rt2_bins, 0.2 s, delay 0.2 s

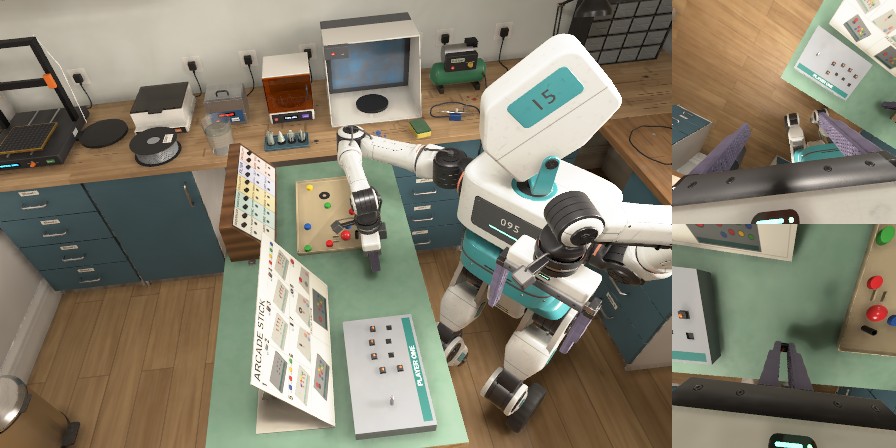R 302 -290 900, -8 6 -99, -67 -74 1, 13. L 404 176 1224, 0 0 -100, 0 -100 0, 128. Base. Camera 924 288 1951, -45 -53 -72, -71 70 -7

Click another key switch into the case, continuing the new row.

0 152 157 128 128 128 129 255 128 128 128 128 128 128 0 128 128 128
